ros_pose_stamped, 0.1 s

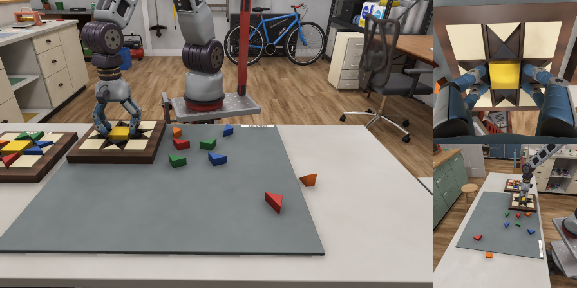R 604 -324 63, 2 0 -100, -27 -96 0, 63, tips 19 -40 146, 18 40 147, -18 40 147, -18 -40 147. Camera 1404 -242 443, -83 22 -50, 26 97 0
pose: {position: {x: 0.6036, y: -0.3241, z: 0.0625}, orientation: {x: -0.991, y: 0.137, z: -0.008, w: 0.000}}
gripper: {position: 0.0633}
thumb: {thumb_x: 0.0188, thumb_y: -0.0396, thumb_z: 0.1465}
index: {index_x: 0.0184, index_y: 0.0396, index_z: 0.1465}
middle: {middle_x: -0.0184, middle_y: 0.0397, middle_z: 0.1467}
ring: {ring_x: -0.0184, ring_y: -0.0396, ring_z: 0.1466}

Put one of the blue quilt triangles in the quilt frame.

pose: {position: {x: 0.6041, y: -0.3113, z: 0.0762}, orientation: {x: -0.990, y: 0.139, z: -0.008, w: 0.000}}
gripper: {position: 0.0630}
thumb: {thumb_x: 0.0188, thumb_y: -0.0393, thumb_z: 0.1465}
index: {index_x: 0.0184, index_y: 0.0388, index_z: 0.1466}
middle: {middle_x: -0.0184, middle_y: 0.0389, middle_z: 0.1467}
ring: {ring_x: -0.0184, ring_y: -0.0393, ring_z: 0.1466}
